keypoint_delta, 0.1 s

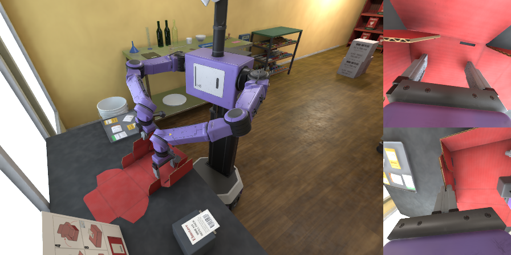R -247 615 739, -22 95 24, 68 32 -66, 2. L -145 748 631, 0 100 0, -70 0 -71, 88. Base. Camera 763, -1 61 80, 100 2 0

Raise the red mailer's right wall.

R491503507508506487502502493 L501514500497500496502499503 B500500500
